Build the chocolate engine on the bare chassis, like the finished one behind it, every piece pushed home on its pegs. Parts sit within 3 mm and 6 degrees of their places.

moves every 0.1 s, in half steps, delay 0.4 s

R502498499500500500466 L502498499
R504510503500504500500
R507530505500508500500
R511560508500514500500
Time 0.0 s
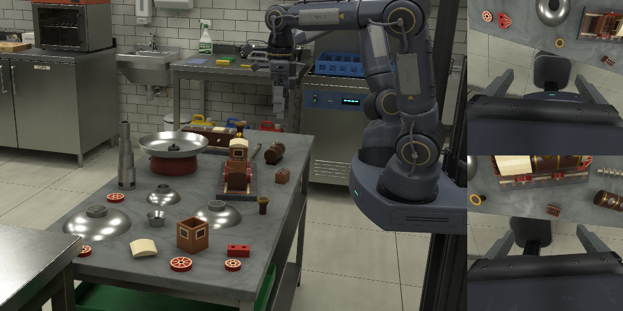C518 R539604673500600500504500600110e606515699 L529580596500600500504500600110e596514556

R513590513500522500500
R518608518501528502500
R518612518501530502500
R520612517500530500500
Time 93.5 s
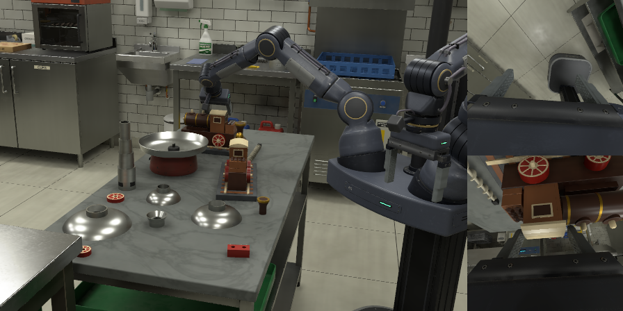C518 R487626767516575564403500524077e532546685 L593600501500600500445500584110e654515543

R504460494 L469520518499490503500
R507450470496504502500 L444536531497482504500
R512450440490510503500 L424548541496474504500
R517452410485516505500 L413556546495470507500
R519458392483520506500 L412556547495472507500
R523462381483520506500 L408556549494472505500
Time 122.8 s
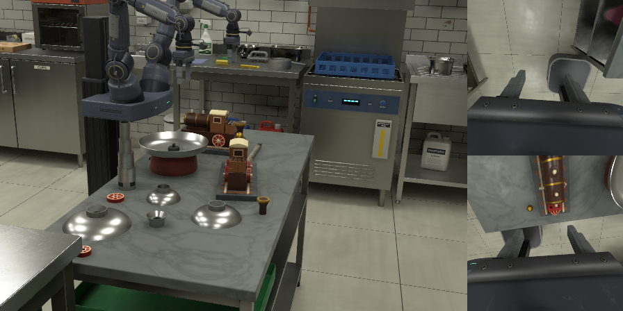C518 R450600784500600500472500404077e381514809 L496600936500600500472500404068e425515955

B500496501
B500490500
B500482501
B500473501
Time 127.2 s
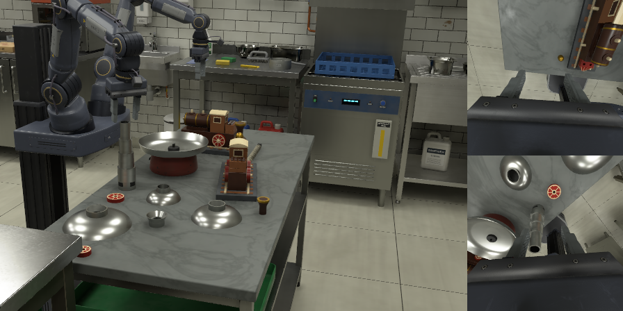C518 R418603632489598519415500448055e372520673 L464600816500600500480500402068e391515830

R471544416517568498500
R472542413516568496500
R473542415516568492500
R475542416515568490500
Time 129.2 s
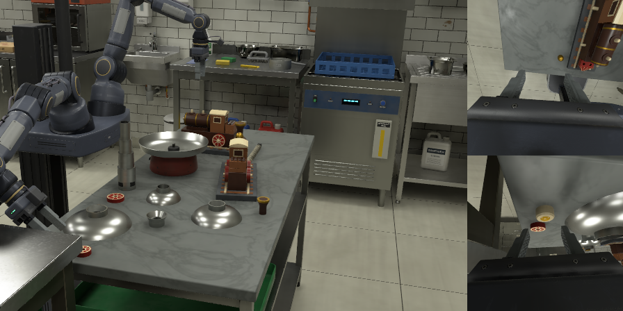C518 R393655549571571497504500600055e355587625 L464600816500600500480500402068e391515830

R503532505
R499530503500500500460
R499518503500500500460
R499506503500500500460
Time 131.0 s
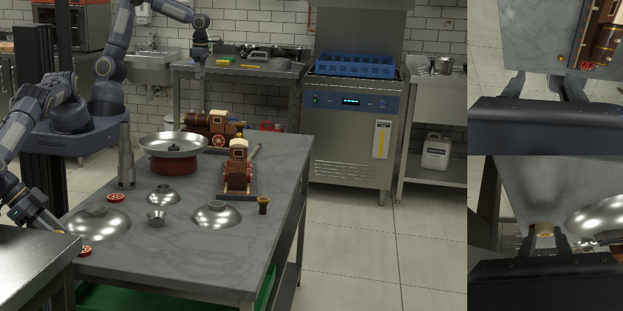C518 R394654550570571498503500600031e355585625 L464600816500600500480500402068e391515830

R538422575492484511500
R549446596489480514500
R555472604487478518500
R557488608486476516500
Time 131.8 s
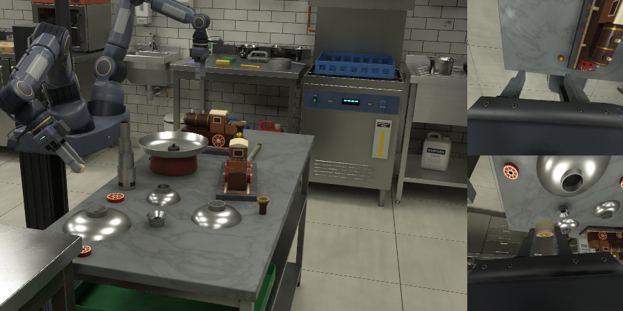C518 R405616571562578501488509599031e367543643 L464600816500600500480500402068e391515830

R559494607480474510500
R558494605479474508500
R558492605479472506500
R561492606478472505500
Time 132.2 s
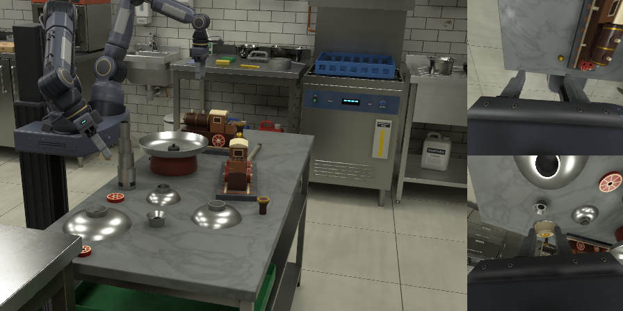C518 R418616594553585501468519593031e368528659 L464600816500600500480500402068e391515830

R560492604477472503500
R561492606476470501500
R555492609478470500500
R551492613477470498500
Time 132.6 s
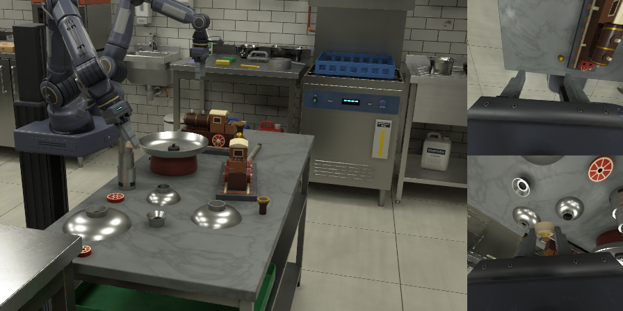C518 R431615617548588497448530580031e365519671 L464600816500600500480500402068e391515830

R541492616476468497500
R528490618477468494500
R516490620478468491500e491484549
R507490624478466491500e491484558
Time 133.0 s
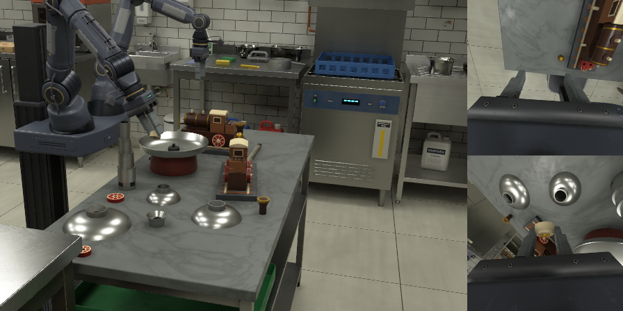C518 R444614640548588492432542561031e363516678 L464600816500600500480500402068e391515830

R498490624478466491500e488486560
R493490620479468490500
R491492619483468488500
R490490622482466487500
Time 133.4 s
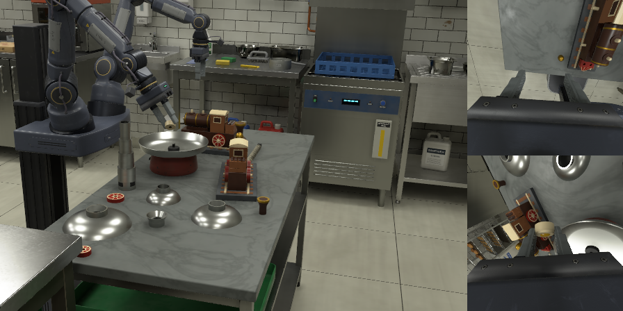C518 R451612665554584488423554535031e362512687 L464600817500600500480500402068e391515830

R492492587487476491500
R495496534496490496500
hold
hold
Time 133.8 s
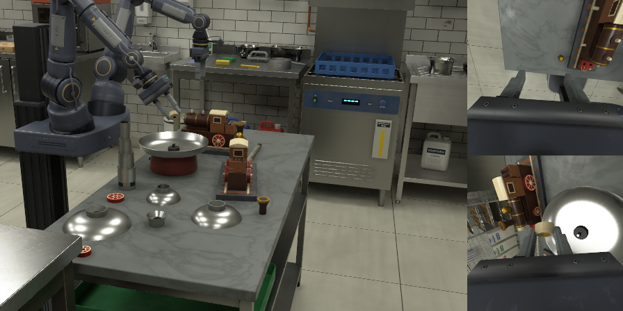C518 R451611691562578490422563507031e359509702 L464600817500600500480500402068e391515830

hold
hold
Re502502513
R499496512497498499500 L497500495500500500504
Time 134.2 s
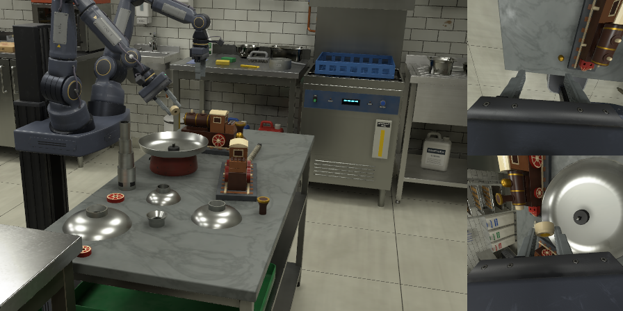C518 R450610702566574492425566494031e357509711 L464600817500600500480500402068e391515830

R496494558492484493500e489502539 L499508480501500502500
R490492604486470485500e480504557 L500518460501500506500
R487490625482464482500e475506562 L499532431504502512500
R487490625484464481500 L498542407503502514500
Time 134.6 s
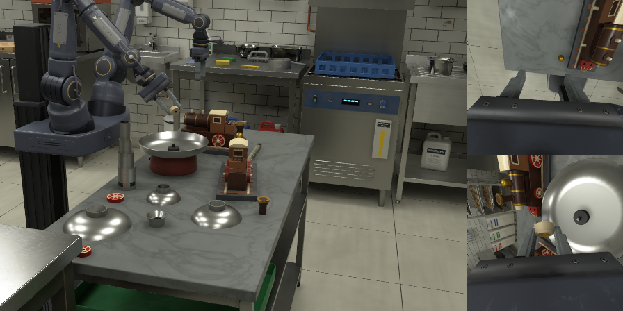C518 R450610702566574493425566495031e357509711 L464600817500600500480500402068e391515830

R488490627486462482500 L499548393504502516500
R487490630488462481500 L499550388505502518500
R486490628489462479500 L500548390504502516500
R486492631489460479500 L499550393504502516500
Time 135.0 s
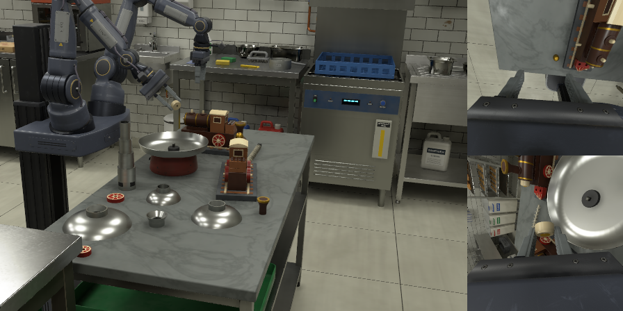C518 R449608721573568498434571475031e354510723 L464604808495600501479500402072e397516826

R486504628492460479500 L499552413502502513500
R487522621495462480500 L497556437500502509500
R489556593496470484500 L499560467500500504500
R491586565497480490500e578552579 L499562489
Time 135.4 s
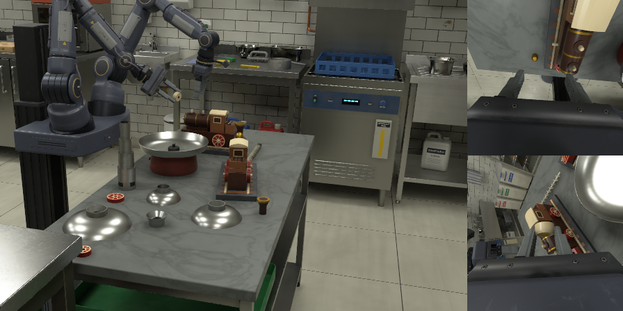C518 R446607748581557514455575452031e349513735 L464615785482598504478500403072e413521813

R495604530500490496500e593562572 L498554501500500500500
R500604504e585572571 L498544501
R506582495 L497524499
R509548495
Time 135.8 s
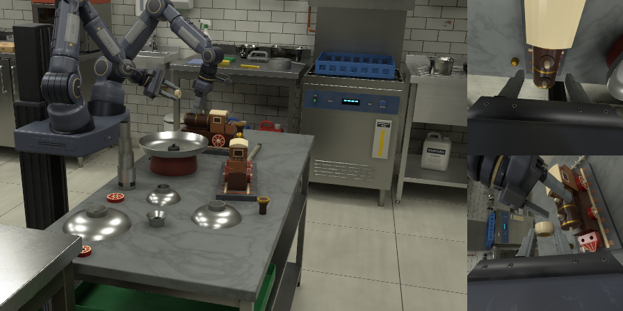C518 R444612773582547532481577439031e354519749 L464628770475597506477500403072e424529802

R504524496
hold
hold
hold
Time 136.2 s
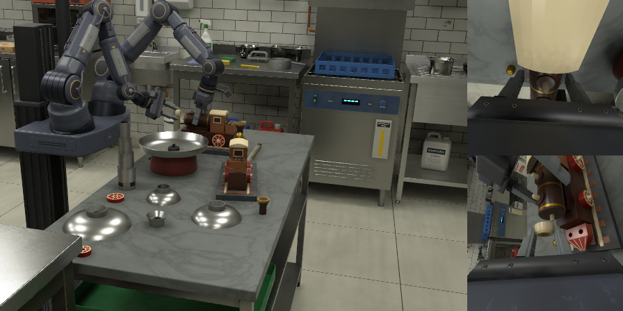C518 R445633777582545536485577438031e370533764 L465637770474596506477500403072e428532800

hold
hold
R498498496
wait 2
L497498499500500500460
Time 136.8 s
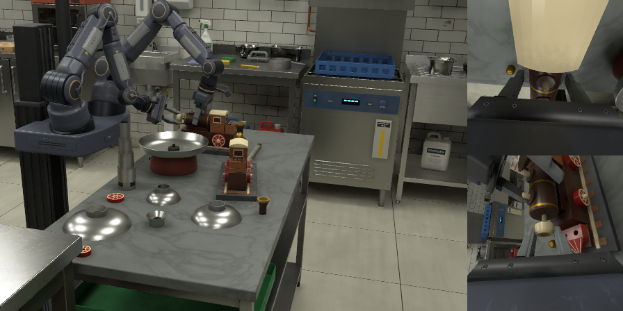C518 R446636777582545536485577438031e373536766 L464637770475597506477500403072e427532800

R501500497 L497498499500500500460
R504500496500498500500 L497500499500500500460
L499500498
R501498497
R504498498 L497502499500500500460
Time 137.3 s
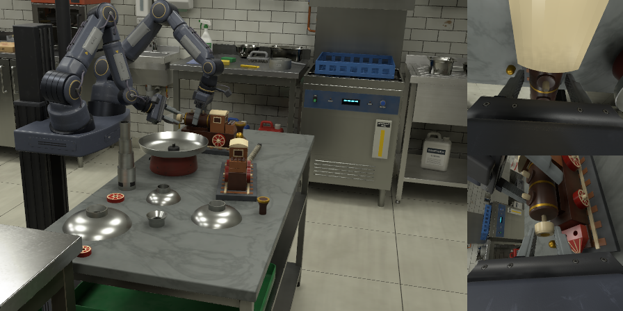C518 R446636776582545536485577438031e374536766 L464637770475597506477500403072e427532800

R510498497 L497506499500500500490
R518498495 L496508500500500500490
R521498494 L496510500499500498490
R527498491 L494510501500500500490
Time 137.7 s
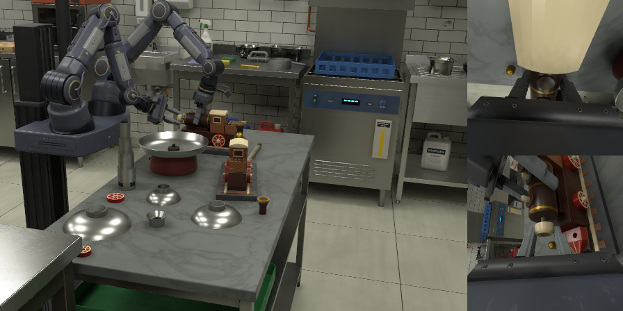C518 R447636776581545536485577438031e375536765 L465637770474597506477500403050e428532800

R531498491 L491510500
R527498491
hold
hold
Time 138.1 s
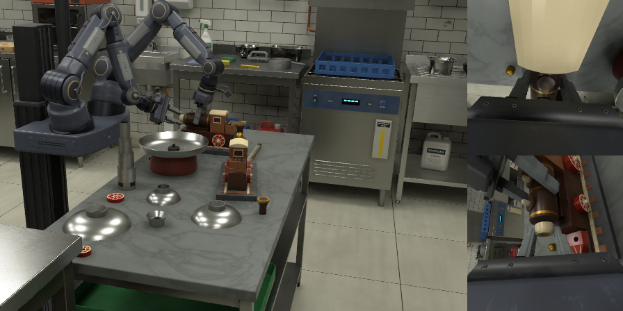C518 R449636776581546537486577437031e378536763 L465637770475597506476500403050e428533800

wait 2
R507498496 L493504499
R498498496 L496500500
R496498497e488504511
hold
R496498497
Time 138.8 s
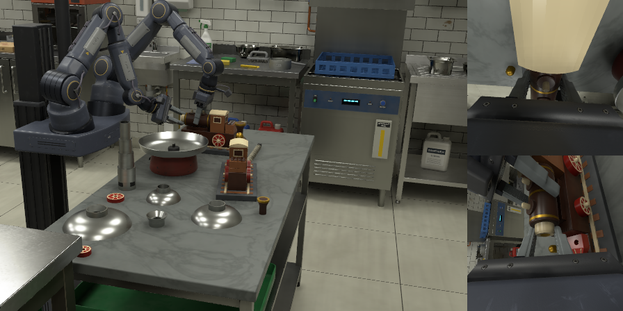C518 R450636775580546538486577437031e379535762 L465637770475597505477499403050e428533801

hold
R496498497500502500515 L497500499503500501514
L497498499
hold
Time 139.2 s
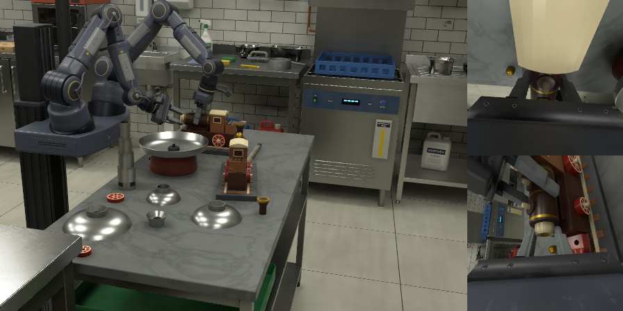C518 R450636775581545537486577438031e378536763 L465637770475597506477499403050e428532801

R499498498
L497498499500500500500
hold
hold
hold
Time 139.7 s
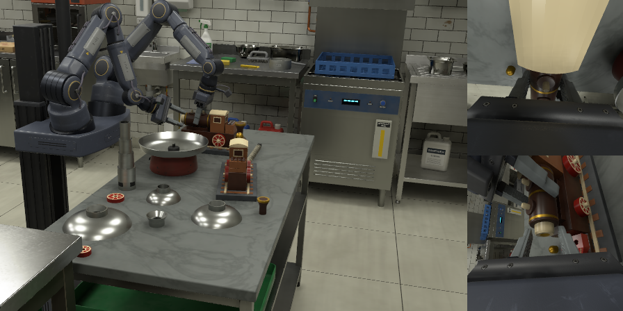C518 R450636775581545536485577438046e378536763 L465637770475597506477500403057e427532801

R497500499
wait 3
R484488499 L497478499
R470478495499498503500 L497456499
R470472468498498510500 L497436499
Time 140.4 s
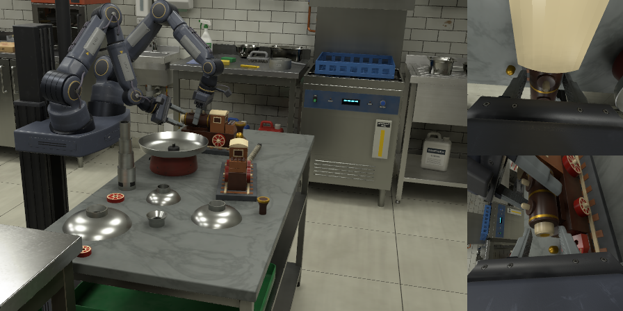C518 R450636775581545536485577438046e378536763 L465637770475597506477500403064e427532801

R478470435496496518500 L496426502500500500484
R483470405492494524500e516426373 L488426522501500497500
R485470391491492527500e508428343 L476436546499498494500
R483468387490492530500 L463454573497496490500
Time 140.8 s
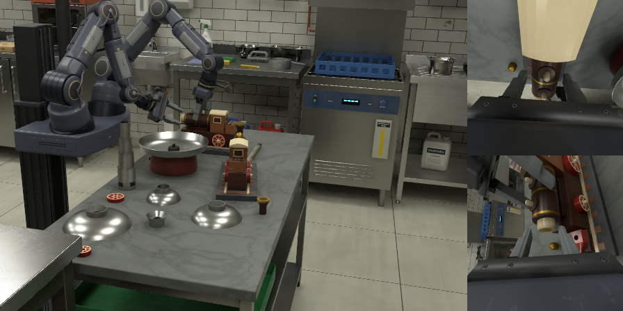C518 R446633774580547537484576437046e375533762 L464631771475597506477500403064e425530802

R482470390489492528500 L459474583499496489500
R489478425491494518500 L471494557498498492500
R497488463495496507500 L488506524
R498494483496498504500 L495512512502500499500
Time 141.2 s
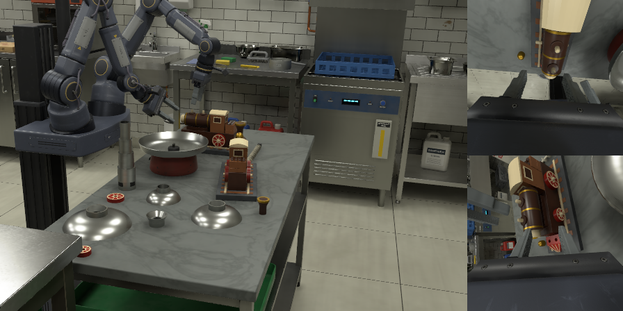C518 R443627753568563537473569432046e377518736 L461617778478598505478500403055e417523808

R495494487497498504500 L496512509502500499500
R495494487497498504500 L493510508499500498500
R496494484498500505500 L495510507498498496500
R497494486498498505500 L495510507
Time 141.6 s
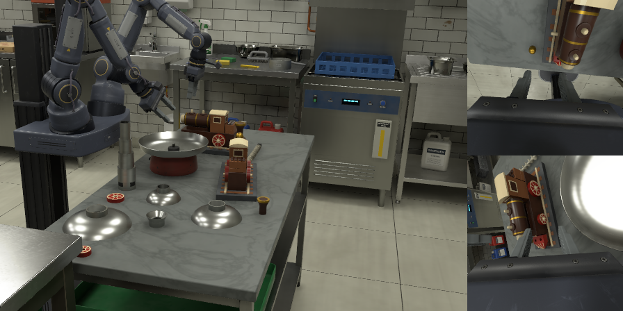C518 R441623740559572536469562428046e372512706 L456616788483599503479500402048e407518817

R497494486 L495510507
R495496485499498503500 L495510507501500497500
R493498486498498505500 L494510510
R496496484 L494510510499500498500
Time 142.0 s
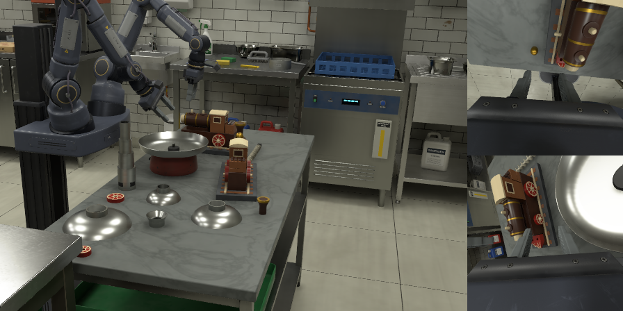C518 R441622736556575535467559426046e370512699 L456619790485599503480500402048e406518818

R496496484497500504500 L496510509498498496500
R495496485497498504500 L494510510
R496492484497498504500e497526428 L493510508501500497500
R499490476497498504500e492528426 L495518507501500497500
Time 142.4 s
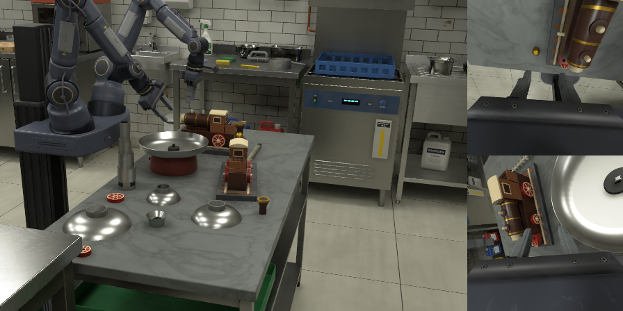C518 R440621733553577535467557425046e368513690 L455621792486599503480500402048e406518819

R498488465496498506500e481526436 L496530509500498496500
R492488462496496509500e476518452 L495538512497498495500
R492486462494496510500e473512469 L493540513497500495500
R492488462494496510500e476506483 L495540512500500496500
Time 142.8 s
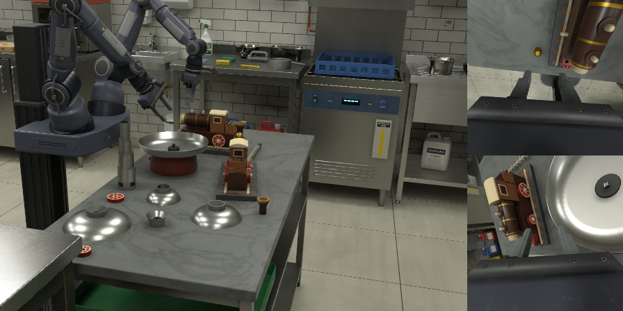C518 R440620729551579534466555423046e367517678 L454624794488599503480500402048e405518820

R493488459494494510500e476500492 L494542510500498496500
R491480433489492514500e468496498 L493562513498496492500
R487470403484488522500 L491590518498496487500
R482466388480486523500 L493584517499498489500
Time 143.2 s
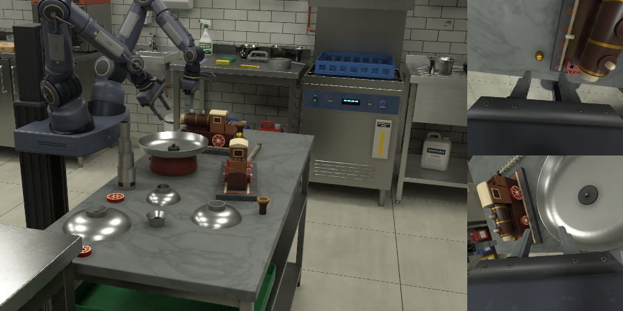C518 R438618721545584532464549421046e362521667 L453632796491600501481500402048e407519820

R481464382479484524500 L495560512499498494500
R481464379477484525500 L495532507
R483464378474484524500 L497510504499500498500
R483466383473484523500
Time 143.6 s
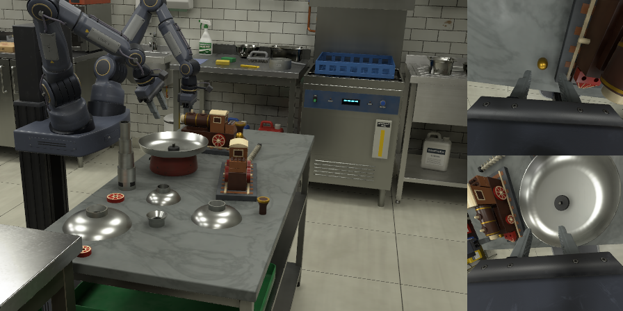C518 R436613704531591527465537414046e355520666 L452648799497600501484500401048e414522818

R483466387475484522500
R488474410480486517500e512512480
R491482437483490511500e510510484
R494490465
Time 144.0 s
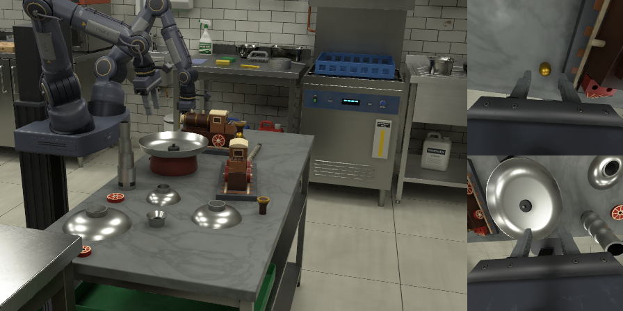C518 R433605678512598513471516406046e352520667 L452654800500600500484500401048e420526816

R496496488
R499498498498500501500
hold
hold
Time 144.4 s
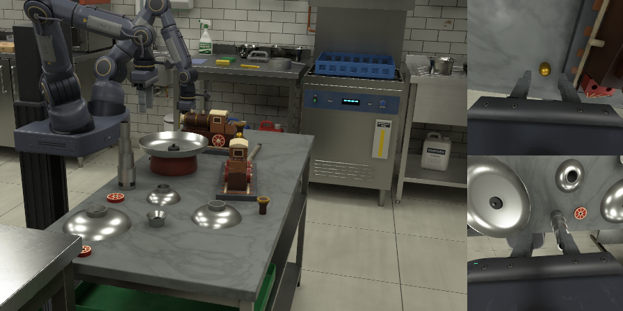C518 R431600661501600501479501402046e354522664 L452654800500600500484500401048e419526816

hold
hold
R498500501
R497500504
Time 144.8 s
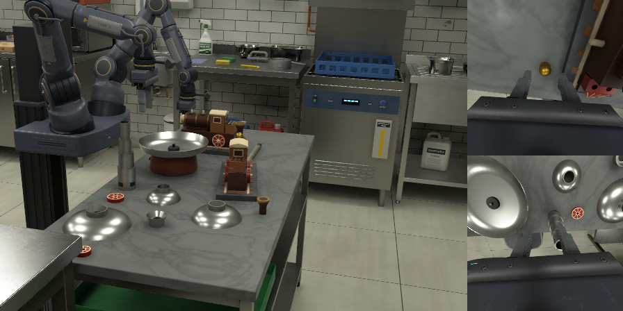C518 R431600661500600500479500402046e354522663 L452654800500600500484500401048e419526816

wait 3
L498518501
L496538502501500497500
L496546502
L498542501500500500460
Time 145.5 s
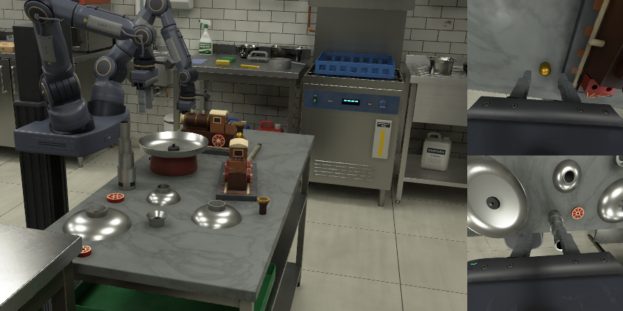C518 R430600661500600500479500402046e354522663 L452654800500600500484500401048e420526816

L499526503500500500460
L498508501499500498460
L498500501499500498461
L498500501500500500500
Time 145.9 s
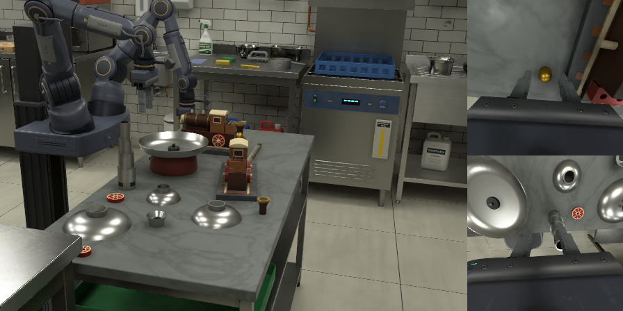C518 R431600661500600500479500402046e354522663 L451662800500600500484501401048e425529813

hold
hold
hold
hold
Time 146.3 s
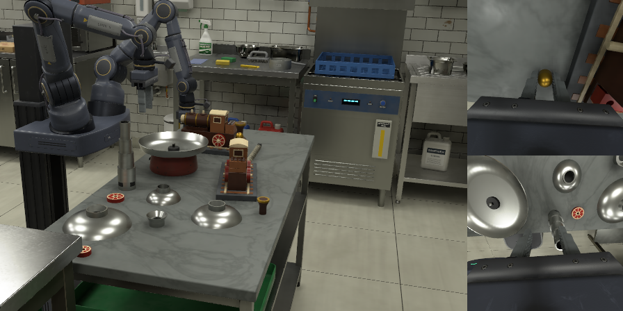C518 R430600661500600500479500402046e354522663 L451664800501600500484500401024e427532812

hold
L500480500
L499456498
L503428492
L506408486500502500500
L512392480500504500500
L513386478500504500500
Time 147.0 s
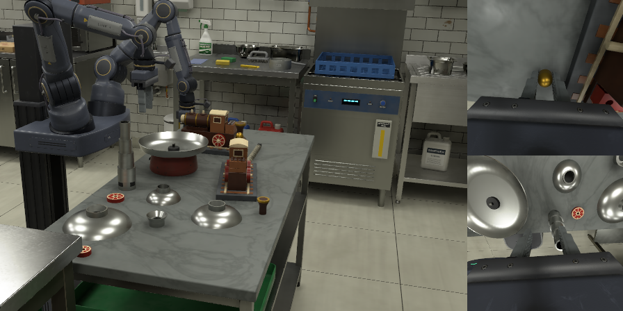C518 R431600661500600500479500402046e354522663 L452663800501600500484500401024e426531813

L517382471500504500500
L520390465500504500500
L524410459499504503500
L527428452
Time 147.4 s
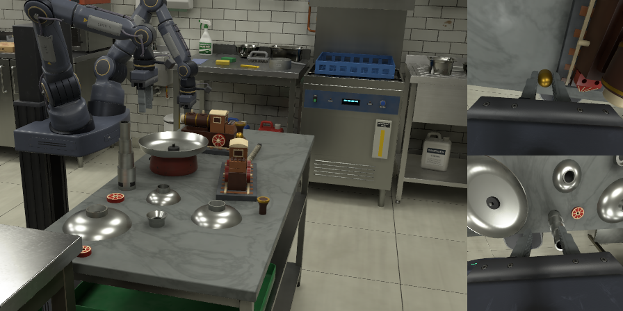C518 R430600661500600500479500402046e354522663 L453644797501600500483500402024e413521817

L524458459500502500500
L520480465
L527490455500502500500
L533496441500502500500
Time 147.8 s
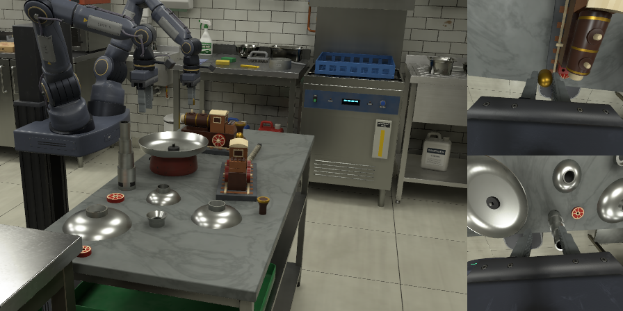C518 R430600661500600500479500402046e354522663 L457621790501600500480500402024e402516820

L533510441499502498500
L526524453499502498500
L519534470
L512536483
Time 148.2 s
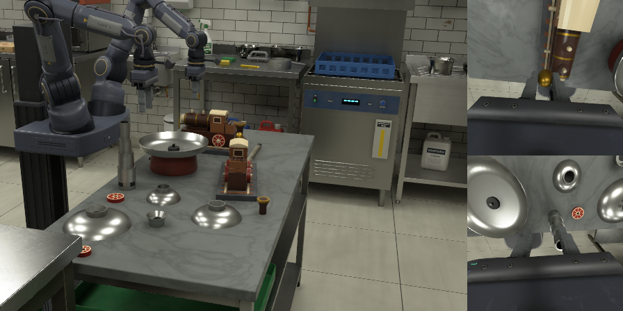C518 R430600661500600500479500402046e354522663 L463615781500600500478500402024e405517816

L504524494
hold
hold
hold
